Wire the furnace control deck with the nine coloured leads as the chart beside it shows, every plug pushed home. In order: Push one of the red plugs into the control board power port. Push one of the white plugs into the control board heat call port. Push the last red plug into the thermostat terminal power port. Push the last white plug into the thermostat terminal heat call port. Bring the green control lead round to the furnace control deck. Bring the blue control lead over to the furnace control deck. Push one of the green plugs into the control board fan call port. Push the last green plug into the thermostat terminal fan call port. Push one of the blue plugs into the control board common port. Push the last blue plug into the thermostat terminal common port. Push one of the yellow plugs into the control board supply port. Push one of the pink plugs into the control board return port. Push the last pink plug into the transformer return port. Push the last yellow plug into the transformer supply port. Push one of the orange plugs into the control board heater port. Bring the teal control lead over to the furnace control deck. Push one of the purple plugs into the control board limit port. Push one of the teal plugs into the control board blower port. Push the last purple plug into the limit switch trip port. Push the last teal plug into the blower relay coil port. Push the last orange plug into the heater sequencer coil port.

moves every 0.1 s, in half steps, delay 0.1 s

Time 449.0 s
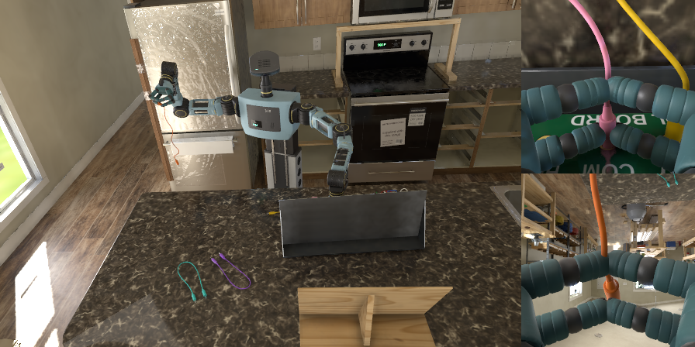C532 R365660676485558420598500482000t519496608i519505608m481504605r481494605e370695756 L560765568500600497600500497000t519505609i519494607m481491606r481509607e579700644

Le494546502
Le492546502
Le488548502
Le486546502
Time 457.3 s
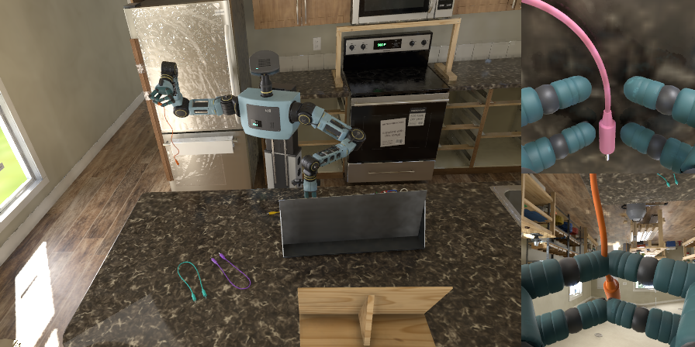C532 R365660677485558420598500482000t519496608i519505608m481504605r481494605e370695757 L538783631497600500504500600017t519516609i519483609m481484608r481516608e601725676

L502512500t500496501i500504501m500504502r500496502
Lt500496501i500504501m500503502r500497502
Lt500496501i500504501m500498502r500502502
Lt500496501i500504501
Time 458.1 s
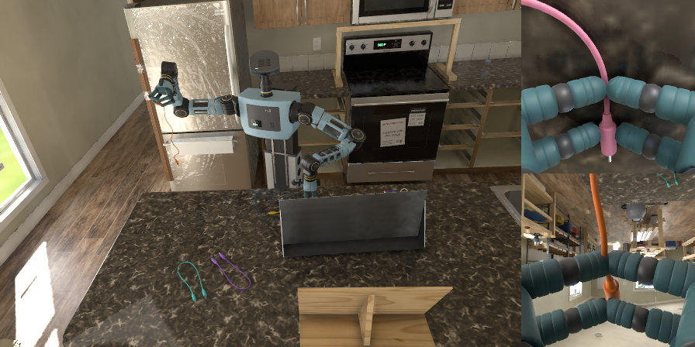C532 R365660677485558420598500482000t519496608i519505608m481504605r481494605e370695756 L538783631497600500504500600000t519506608i519491608m481487607r481513607e601725676

Lt500496497i500508495m500507497r500493497
Lt500491491i500515487m500515489r500485489
Lt500487487i500520480m500520483r500480483
Lt500488489i500519482m500518485r500482485
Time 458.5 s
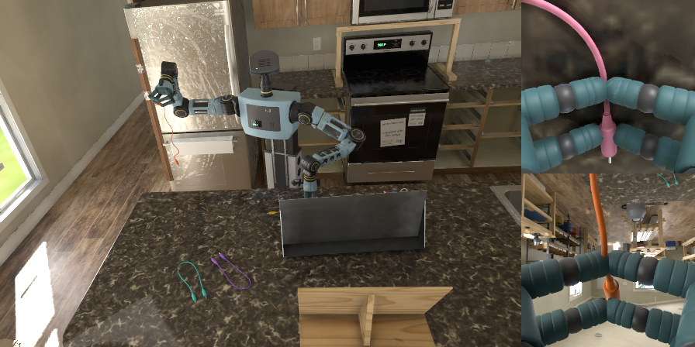C532 R365660677485558420598500482000t519496608i519505608m481504605r481494605e370695756 L538783631497600500504500600000t519505607i519493607m481490606r481511606e601726676

Li500518483m500517486r500483486
Li500517484
hold
hold
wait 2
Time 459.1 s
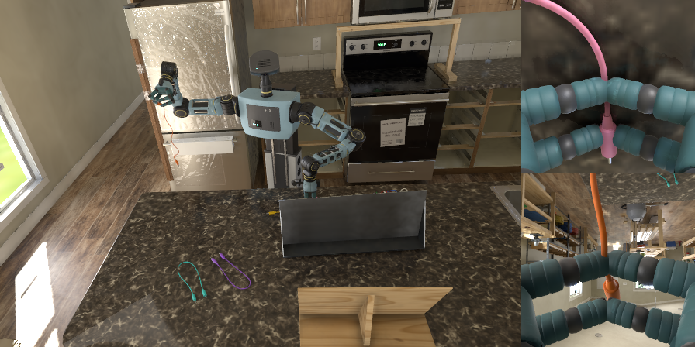C532 R365660677485558420598500482000t519496608i519505608m481504605r481494605e370695756 L538783631497600500504500600000t519504607i519494607m481490605r481510605e601726676

hold
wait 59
L506500498
L508488496
L516466484500502502500
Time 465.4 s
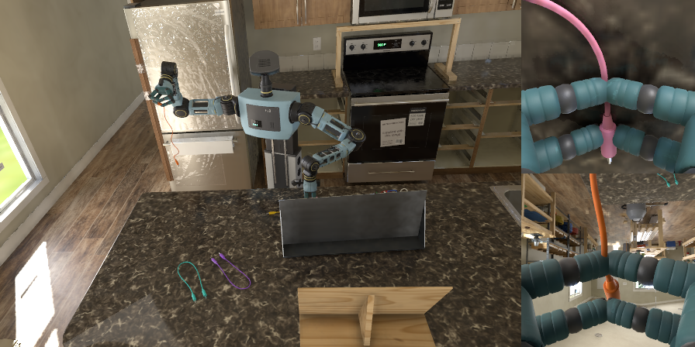C532 R365660677485558420598500482000t519496608i519505608m481504605r481494605e370695756 L538783631497600500504500600000t519504607i519494607m481490605r481510605e601726676

L527442473502506502500
L539418455504520502500
L549404439508534500500
L558398423512552500500
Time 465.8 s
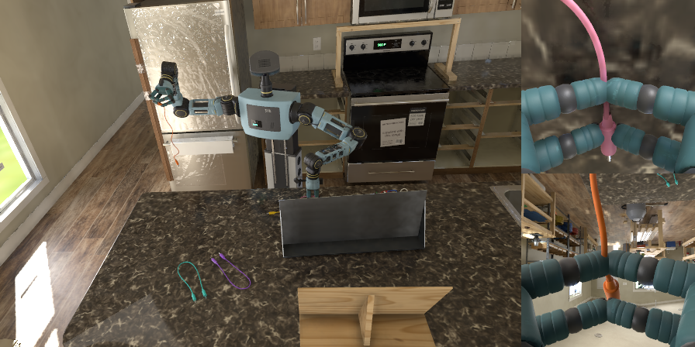C532 R365660676485558420598500482000t519496608i519505608m481504605r481494605e370695756 L541776627496600501508499600000t519504607i519494607m481490606r481510606e602722675

L564398413516566498500
L568398407518578498500
L570400407518582496500e451488427
L564408415516578494500e445490427
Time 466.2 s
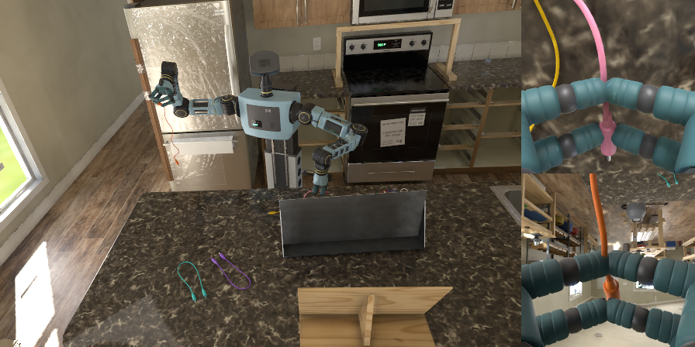C532 R365660676485558420598500482000t519496608i519505608m481504605r481494605e370695757 L551760613499599510540491591000t519504607i519494607m481490606r481510606e600713667

L556416423514572492500e451464431
L554422427512570490500e459436439
L564420427508574488500t500489491i500517484e467418449
L579420434502582488500
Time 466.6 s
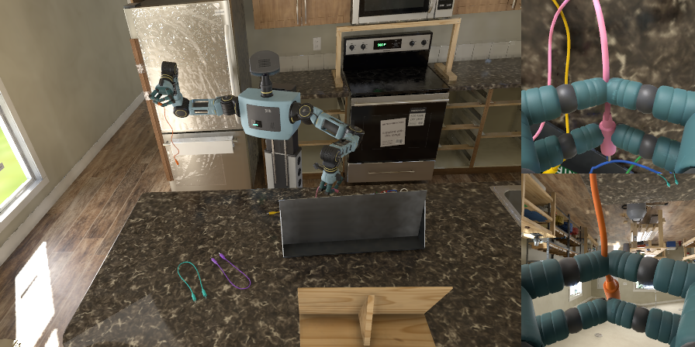C532 R365660676485558420598500482000t519496608i519505608m481504605r481494605e370695757 L560747600507598518573483566000t519504606i519494606m481490606r481510606e593709656

L595430448494586490500
L601448460490586492500
L593474462486578496500
L575496456486562498500
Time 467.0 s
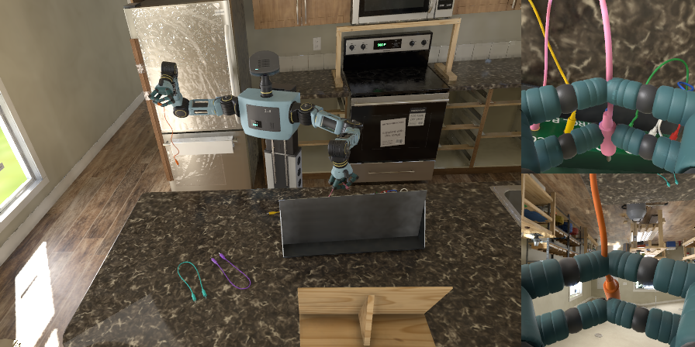C532 R365660676485558420598500482000t519496608i519505608m481504605r481494605e370695757 L574735590518598512594479528000t519504607i519494606m481490606r481510606e592699653

L549514443488540500500
L525520437492524498500
L509520444
L503514462
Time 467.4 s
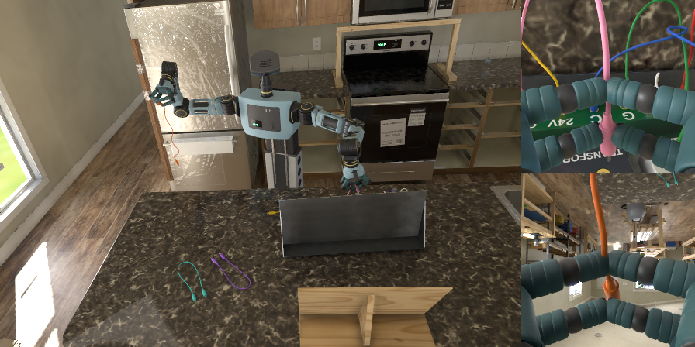C532 R365660676485558420598500482000t519496608i519505608m481504605r481494605e370695756 L584736582519598502598481502000t519504607i519494607m481490606r481510606e592699653

L500508480
hold
L500500500498500500500
hold
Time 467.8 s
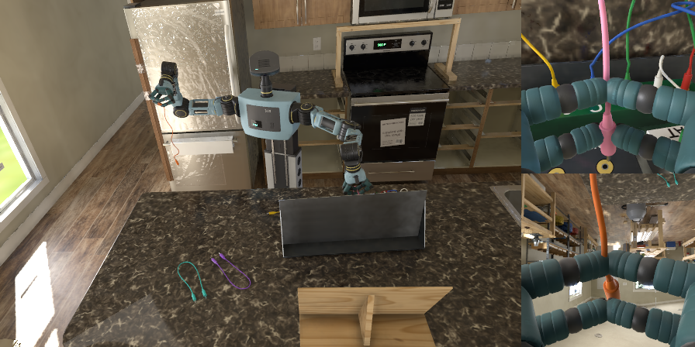C532 R365660676485558420598500482000t519496608i519505608m481504605r481494605e370695757 L585737576520598500598480500000t519504607i519494607m481490607r481510606e588700650

hold
hold
hold
hold
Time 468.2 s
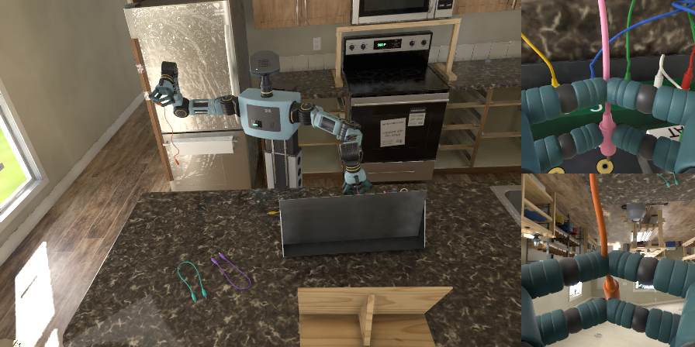C532 R365660676485558420598500482000t519496608i519505608m481504605r481494605e370695757 L585737576520598500598480500000t519504607i519494607m481490607r481510606e588700650

L498498504
hold
hold
hold
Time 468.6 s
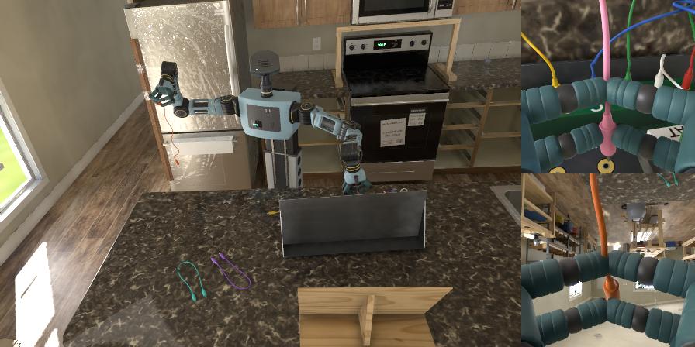C532 R365660676485558420598500482000t519496608i519505608m481504605r481494605e370695757 L584737576520598500598480500000t519504607i519494607m481490607r481510606e588700650

L500498496504502500500
L500496490506504500500
L500498486
L500502486
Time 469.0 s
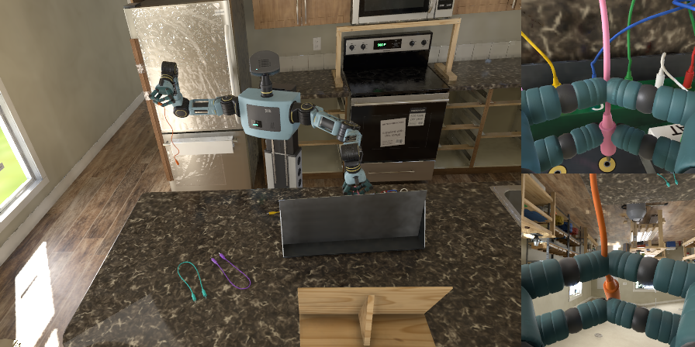C532 R365660676485558420598500482000t519496608i519505608m481504605r481494605e370695757 L584737575520598502598480499000t519504607i519494607m481490607r481510606e587700649

L500506488
L502506488
L502504488
L500500488
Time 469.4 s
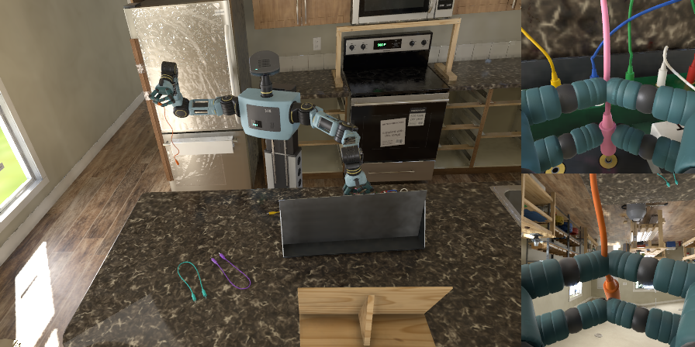C532 R365660676485558420598500482000t519496608i519505608m481504605r481494605e370695757 L584738573520598502598480498000t519504607i519494607m481490607r481510606e583699646

L500498486
L500498482
L500500480
L500500480m500518484
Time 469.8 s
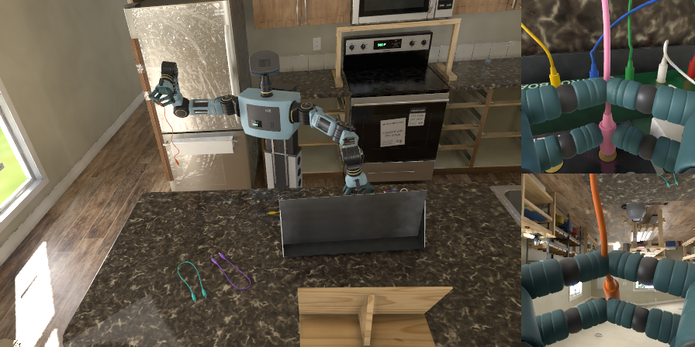C532 R365660677485558420598500482000t519496608i519505608m481504605r481494605e370695756 L584738571520598502598480498000t519504607i519494607m481490607r481510606e580699644

L500502480
L500502478r500483485
L502504482m500516485
hold
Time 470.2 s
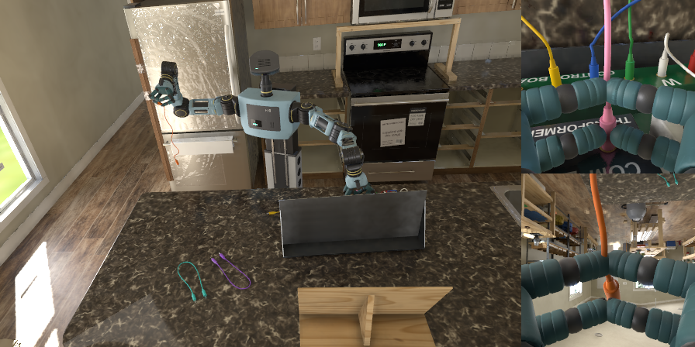C532 R365660677485558420598500482000t519496608i519505608m481504605r481494605e370695756 L584737569520598502598480498000t519504607i519494607m481491606r481509606e577698642

L502504494i500518484
L502506498
L502506502t500488490m500517485
L502504504502502500500
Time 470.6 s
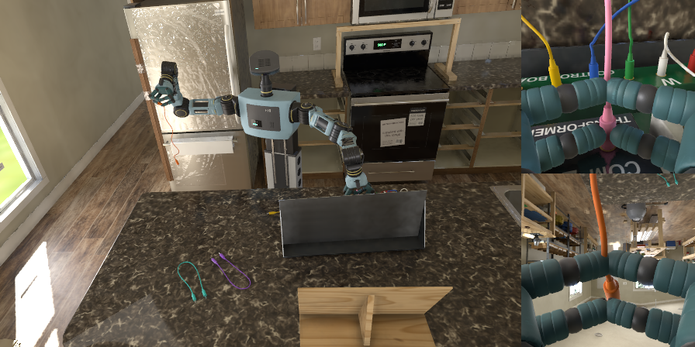C532 R365660677485558420598500482000t519496608i519505608m481504605r481494605e370695756 L584737569521598501598480498000t519504607i519494607m481491606r481509607e577698642

L502504504
Li500518483
L502504504502500500500
hold
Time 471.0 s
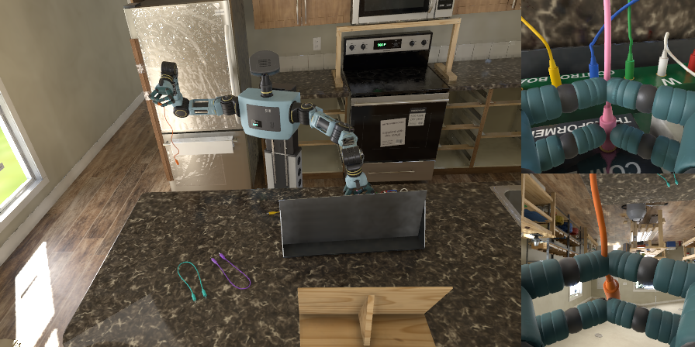C532 R365660676485558420598500482000t519496608i519505608m481504605r481494605e370695756 L584737569520598502598480498000t519504607i519494607m481491606r481509607e578698643

hold
hold
L502500502500500500500
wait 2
Lr500483484
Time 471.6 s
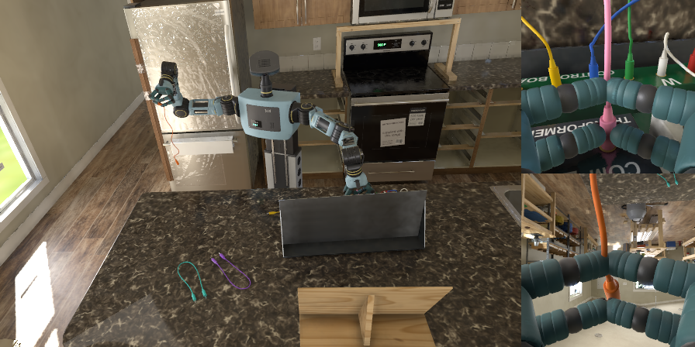C532 R365660676485558420598500482000t519496608i519505608m481504605r481494605e370695757 L584737569520598501598480498000t519504607i519494607m481491607r481509607e579698643

L502500502500500500500
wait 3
Lt500489490i500517484r500484485
L502502504502500500500t500497496i500509492m500509492r500491492
L502504504t500511501i500492500m500494500r500506500
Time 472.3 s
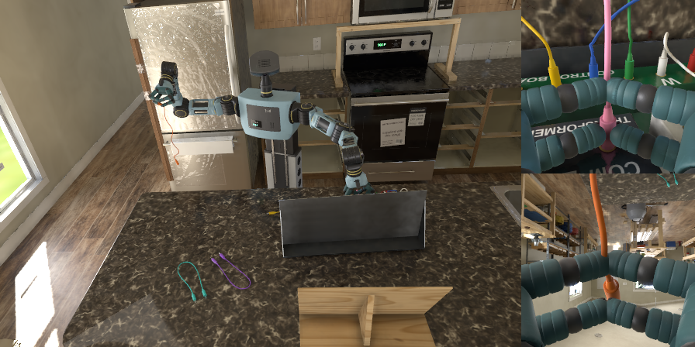C532 R365660676485558420598500482000t519496608i519505608m481504605r481494605e370695757 L584737569521598501598479498000t519504607i519494607m481491607r481509607e579698644

Lt500518503i500481503m500484503r500516503
Lt500517503i500478503m500482504r500518504
L500502502t500515503i500483503m500485504r500515504
Lt500507501i500493501m500493502r500507502
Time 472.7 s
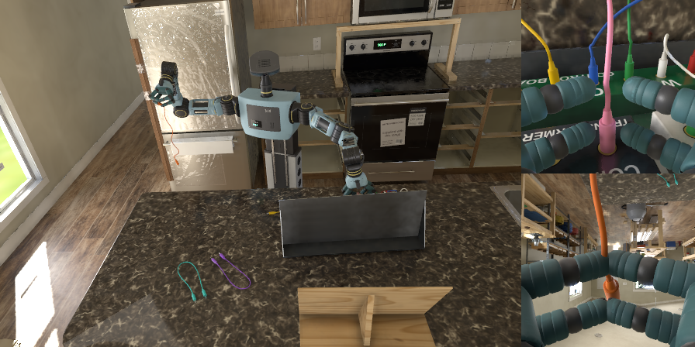C532 R365660676485558420598500482000t519496608i519505608m481504605r481494605e370695757 L585738569521598502598479498022t519519609i519481609m481480609r481520609e579699643

Lm500498501r500502501
hold
hold
L500498504
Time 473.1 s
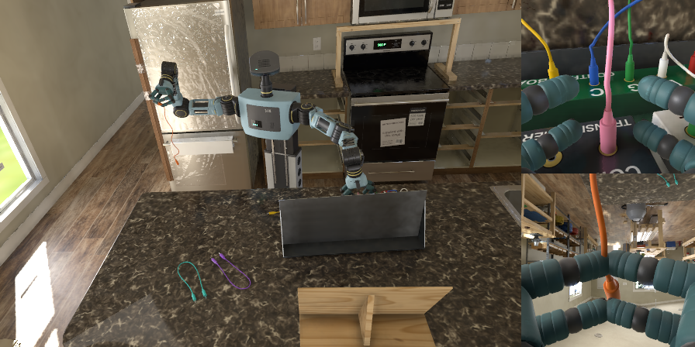C532 R365660676485558420598500482000t519496608i519505608m481504605r481494605e370695757 L584738569521598502598480498036t519526610i519474610m481474611r481526611e579699643

L500490508
L498480514
L493464530500502500500
L487452546500504502500
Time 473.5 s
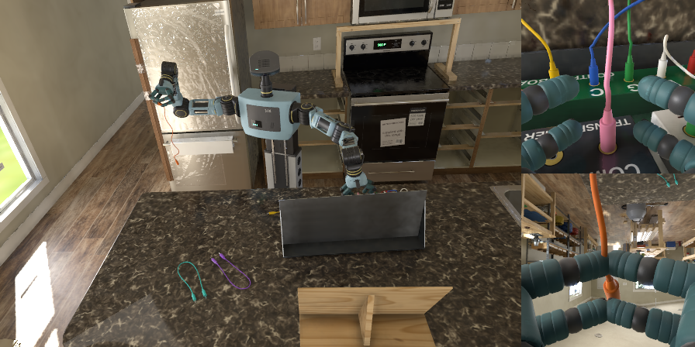C532 R365660676485558420598500482000t519496608i519505608m481504605r481494605e370695757 L584737570521598502598479498036t519526610i519474610m481474611r481526611e579698644

L471454561500512502500
L451466569502524504500
L423494568504538506500
L397520562504548508500
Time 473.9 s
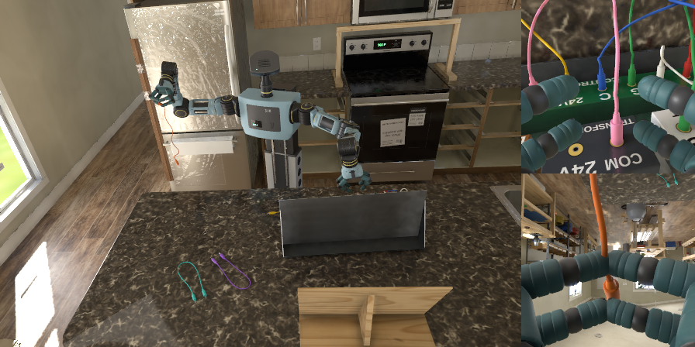C532 R365660676485558420598500482000t519496608i519505608m481504605r481494605e370695757 L580730578520598500598480492036t519526610i519474610m481474611r481526611e587698649

L379542556506558510500
L369554551506562510500
L365558551508564510500
L363560549508566510500
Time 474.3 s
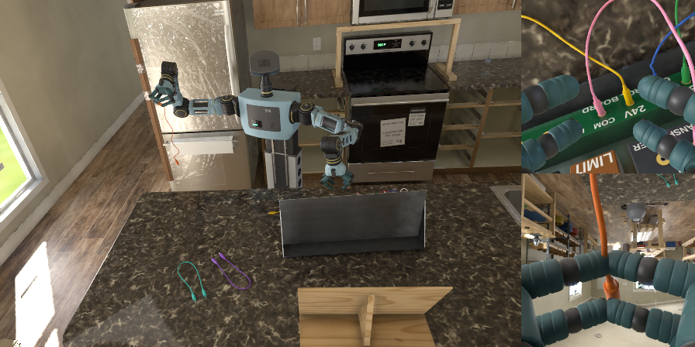C532 R365660676485558420598500482000t519496608i519505608m481504605r481494605e370695756 L563735586517599496592483464036t519526610i519474610m481474611r481526611e591700652

L363560547508566510500e476518482
L363562545510566510500e467520475
L361562545510566510500e455526469
L359560543510566510500
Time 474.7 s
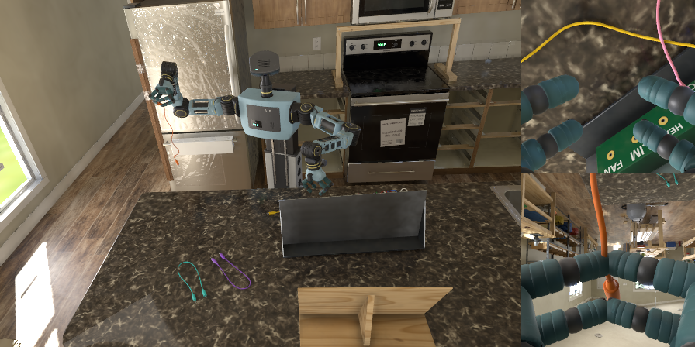C532 R365660676485558420598500482000t519496608i519505608m481504605r481494605e370695756 L541745593511599495574488434036t519526610i519474610m481474611r481526611e588704650

L359560543510566508500
L361562543508566508500
L363564543508566506500
L371566539508562506500
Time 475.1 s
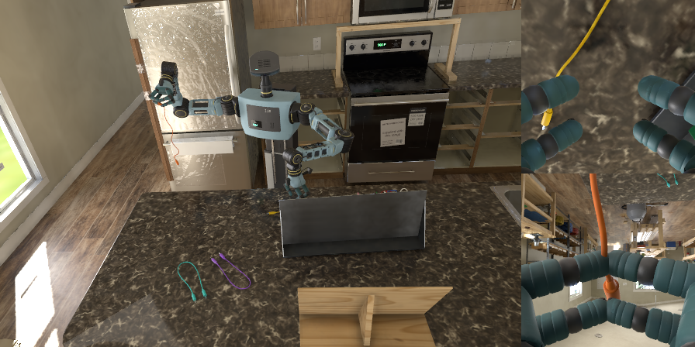C532 R365660676485558420598500482000t519496608i519505608m481504605r481494605e370695756 L518755600506600498545495411036t519526610i519474610m481474611r481526611e578709644

L389572534508552504500
L413574526506540502500
L444568519502526502500
L470554511
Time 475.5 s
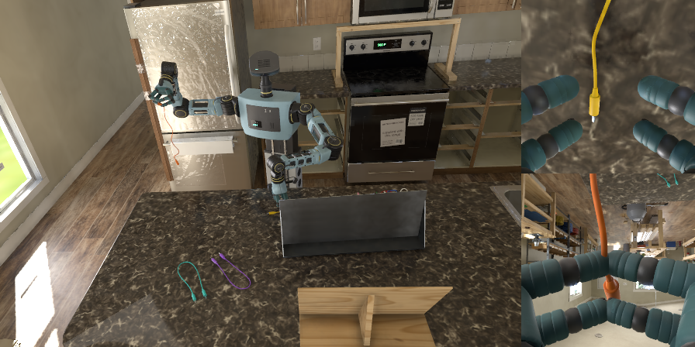C532 R365660676485558420598500482000t519496608i519505608m481504605r481494605e370695756 L500766605504600501517500401036t519526610i519474610m481474611r481526611e565715640

L490534506500506502500
L498518504
hold
hold
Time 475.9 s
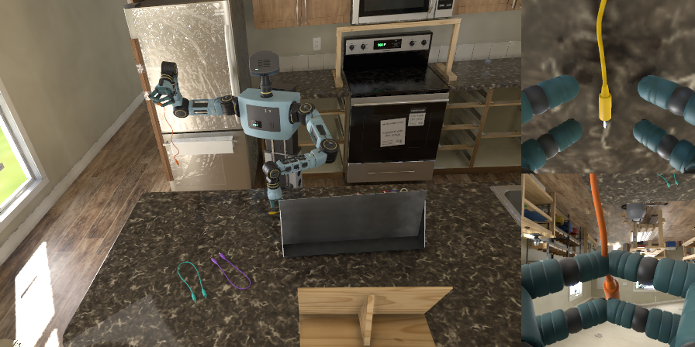C532 R365660676485558420598500482000t519496608i519505608m481504605r481494605e370695756 L496773606504600501511501401036t519526610i519474610m481474611r481526611e562718640

hold
hold
L502498500
Lt500499499i500501499m500501499r500499499
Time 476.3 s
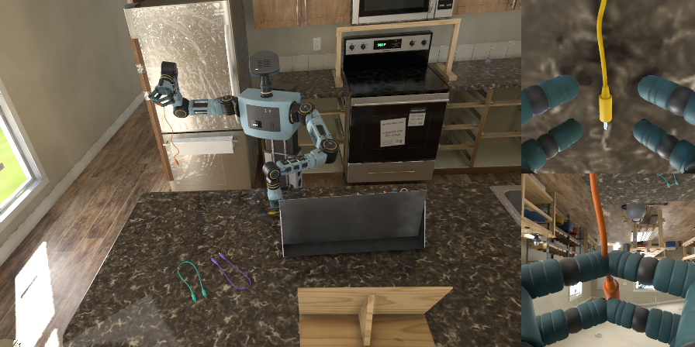C532 R365660676485558420598500482000t519496608i519505608m481504605r481494605e370695756 L496773606504600501511501401036t519526610i519474610m481474611r481526611e562718640

L500510502t500496499i500504499m500503498r500497498
L500528504498500500500
L498544504t500496499i500505499m500504499r500496499
L498550504t500495500i500505500m500505500r500495500
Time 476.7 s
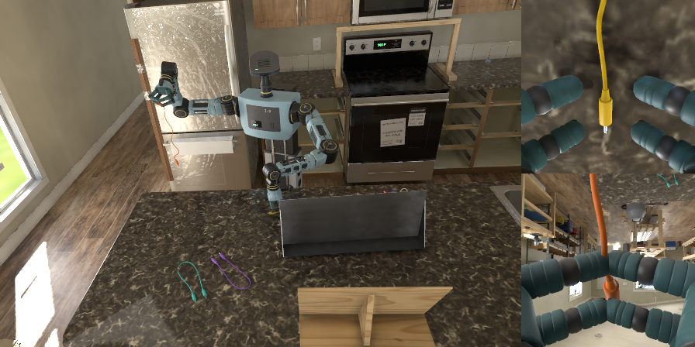C532 R365660676485558420598500482000t519496608i519505608m481504605r481494605e370695756 L495776607504600501511501401029t519523609i519477609m481476609r481524609e562719640

L500546504498498502500t500495500i500505500m500505500r500495500
L502540504t500495500i500505500m500505500r500495500
L502526502t500495500i500505500m500505500r500495500
L502514502t500495500i500505500m500505500r500495500
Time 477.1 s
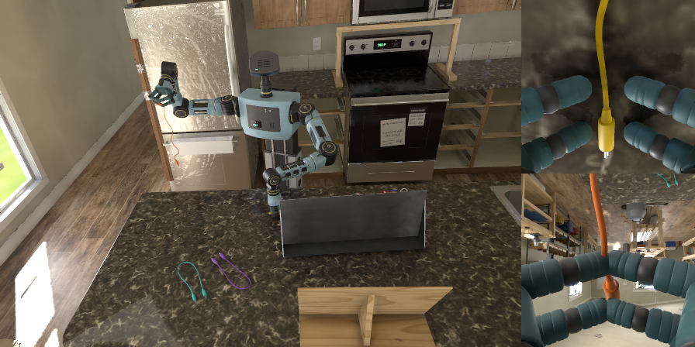C532 R365660676485558420598500482000t519496608i519505608m481504605r481494605e370695756 L495782607503600500512500401018t519517609i519483609m481482608r481518608e562721641

Lt500495500i500505500m500504501r500496501
Lt500495500i500505500m500504501r500496501
Lt500496501i500504501m500503502r500496502
Lt500496501i500504501m500503502r500497502
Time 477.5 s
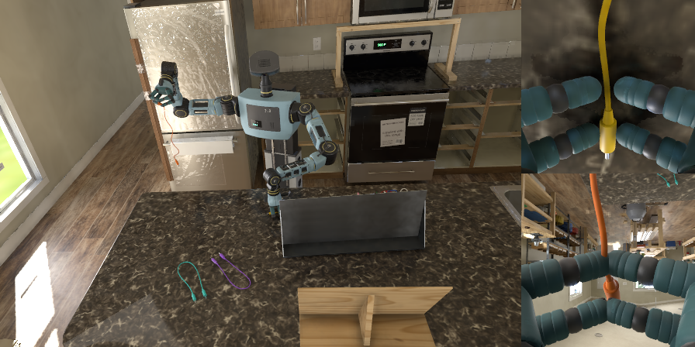C532 R365660677485558420598500482000t519496608i519505608m481504605r481494605e370695756 L495783607502600500512499401005t519510608i519489608m481487607r481513607e562722642

Lt500496501i500504501m500498502r500502502
Lt500495500i500504500
Lt500495500i500505500
Lt500495500
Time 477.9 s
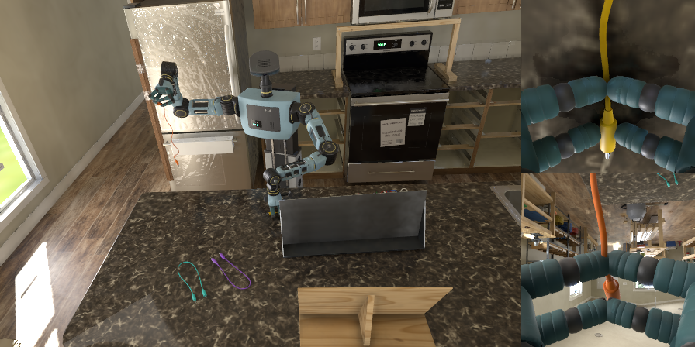C532 R365660677485558420598500482000t519496608i519505608m481504605r481494605e370695756 L495783607502600500512499401000t519506609i519492609m481487608r481512608e562722642

Lt500497498i500505497m500504498r500496498
Lt500492493i500513490m500513492r500487492
Lt500488488i500519481m500519484r500480484
Lt500487488i500520481m500519484r500481484
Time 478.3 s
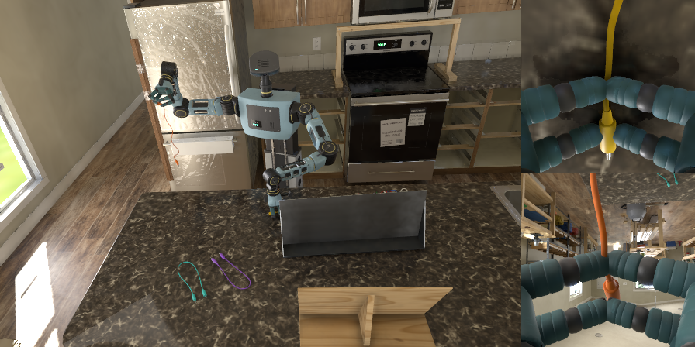C532 R365660677485558420598500482000t519496608i519505608m481504605r481494605e370695756 L495783607503600500512499401000t519505608i519493608m481489607r481510607e561722641

hold
Lt500488489i500518483
hold
hold
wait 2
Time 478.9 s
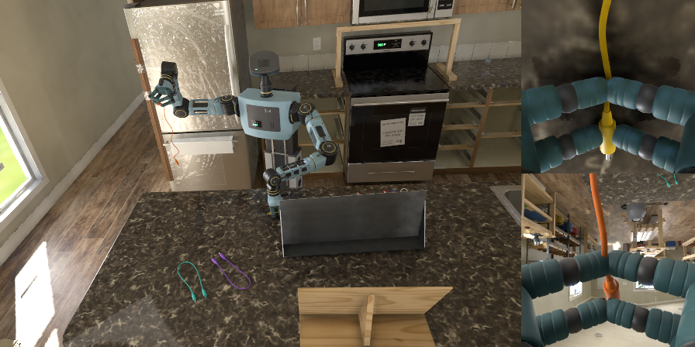C532 R365660677485558420598500482000t519496608i519505608m481504605r481494605e370695756 L495783607502600500512499401000t519504607i519494607m481490606r481510606e562722642

hold
L506500502
L510490500
L524468496
L540442491500496498500
L564420485498486496500
L584406478496474496500e556452505
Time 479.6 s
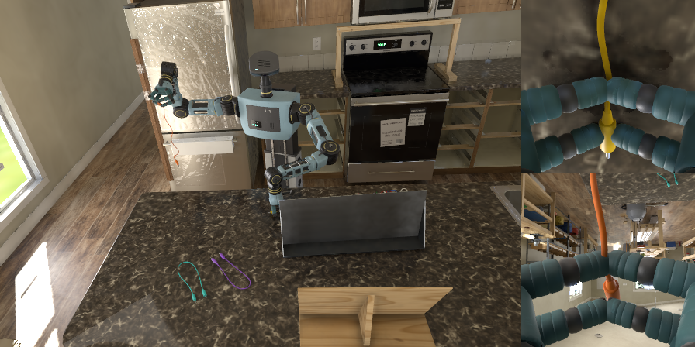C532 R364660676485558420598500482000t519496608i519505608m481504605r481494605e370695756 L498779606503600500512500401000t519504607i519494607m481490607r481510607e564720642

L603402472492460492500
L615402466492448490500
L621404464492440486500
L625404463492434486500
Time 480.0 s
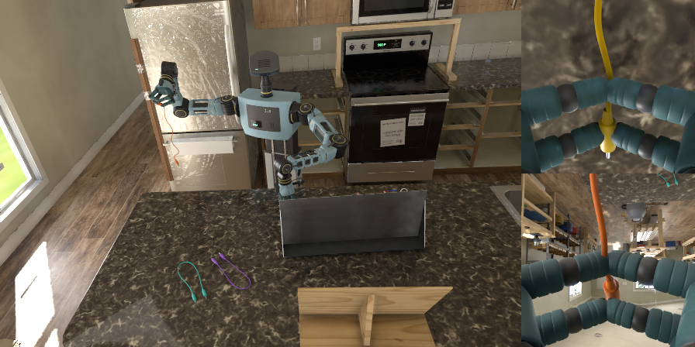C532 R365660677485558420598500482000t519496608i519505608m481504605r481494605e370695756 L512765602506600497530495405000t519504607i519494607m481490607r481510607e574713643

L623404463492432484500
L623404461492432482500
L621404460494432482500
L623406461496430482500
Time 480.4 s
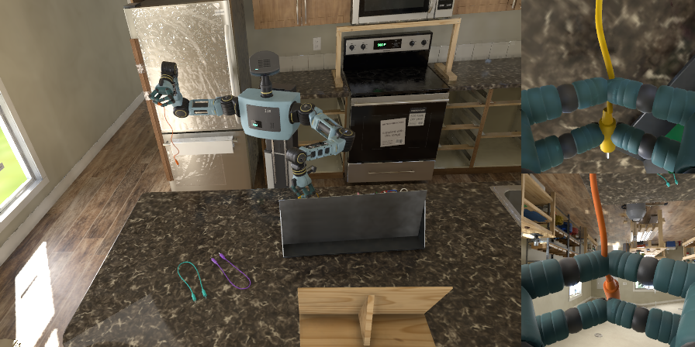C532 R365660676485558420598500482000t519496608i519505608m481504605r481494605e370695756 L532750595515599497561488422000t519504607i519494607m481490607r481510607e582707646

L623412467496428484500e512454502
L627424475494426488500e520450508
L628444485488422494500e538456523
L628466491482420500500
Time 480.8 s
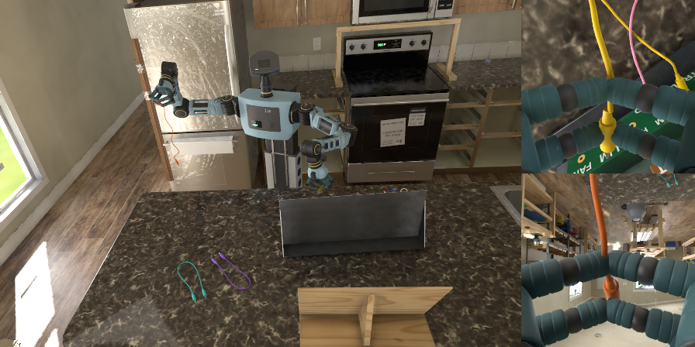C532 R365660676485558420598500482000t519496608i519505608m481504605r481494605e370695756 L551736589523597502585481451000t519504607i519494607m481490607r481510607e584700647

L612492482480430502500
L589512468480442502500
L557524449486462502500
L531528439490478500500
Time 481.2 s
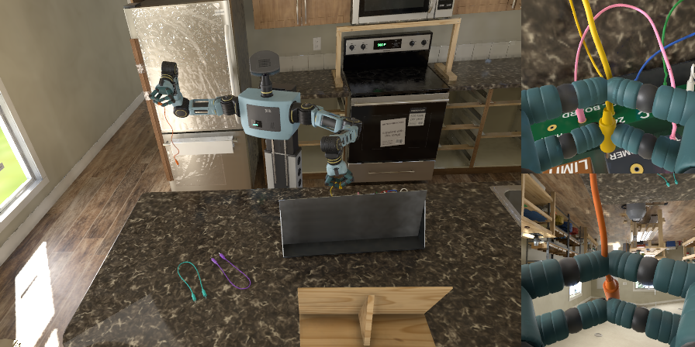C532 R365660677485558420598500482000t519496608i519505608m481504605r481494605e370695757 L569733586522598502597479490000t519504607i519494607m481490607r481510607e590697652

L513522446
L505514462
L502506480
hold
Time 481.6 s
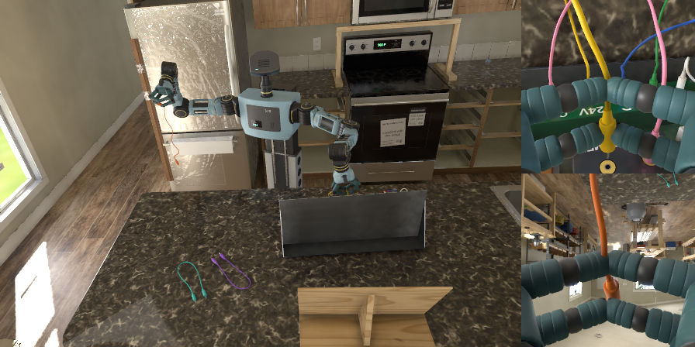C532 R365660676485558420598500482000t519496608i519505608m481504605r481494605e370695756 L573737577521598501598479500000t519504607i519494607m481490607r481510607e586698648

hold
hold
hold
hold
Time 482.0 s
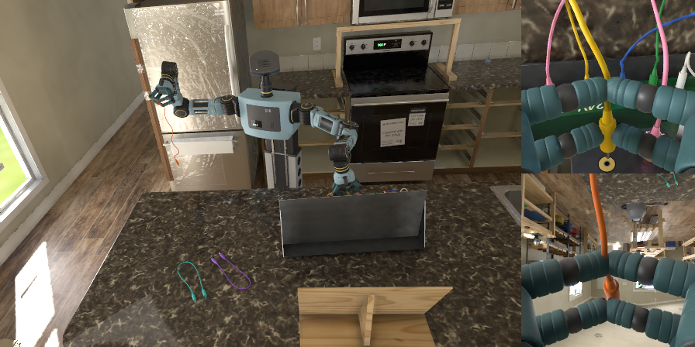C532 R365660676485558420598500482000t519496608i519505608m481504605r481494605e370695757 L574737576522598500598478500000t519504607i519494607m481490607r481510607e585698648

hold
hold
hold
hold
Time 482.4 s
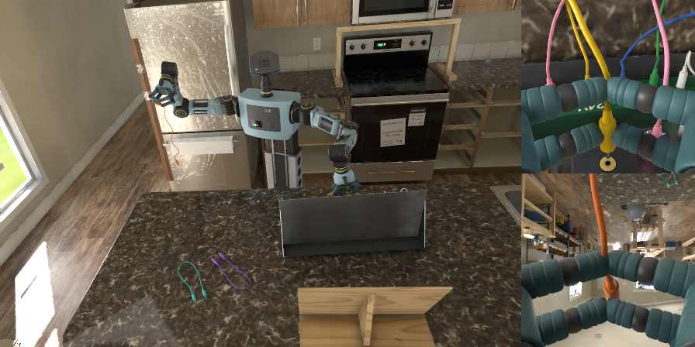C532 R365660676485558420598500482000t519496608i519505608m481504605r481494605e370695757 L574737576522598500598478500000t519504607i519494607m481490607r481510607e585698648

hold
hold
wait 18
L500498494504500500500
L500496488508500500500
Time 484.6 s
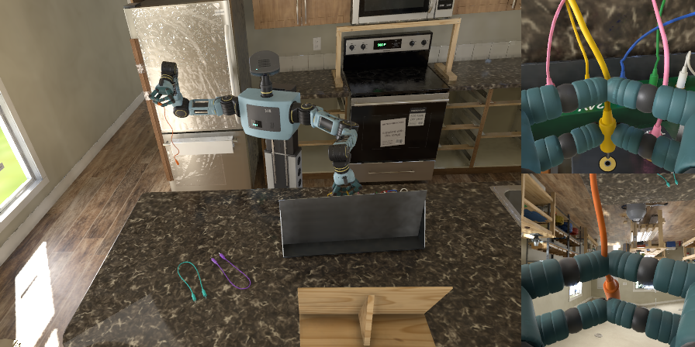C532 R365660676485558420598500482000t519496608i519505608m481504605r481494605e370695757 L574737576522598500598478500000t519504608i519494607m481490607r481510607e585698648

L500500484
L500504484
L502506486
L502508488500502500500
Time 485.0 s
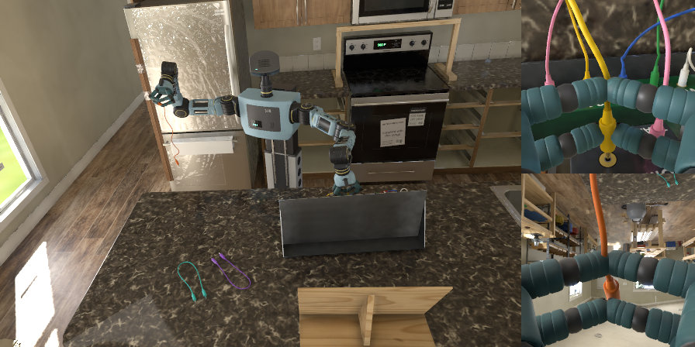C532 R365660676485558420598500482000t519496608i519505608m481504605r481494605e370695757 L574737573521598504598479499000t519504608i519494607m481490607r481510607e581697645

L502504488
L500500488
L500498486
L500500484
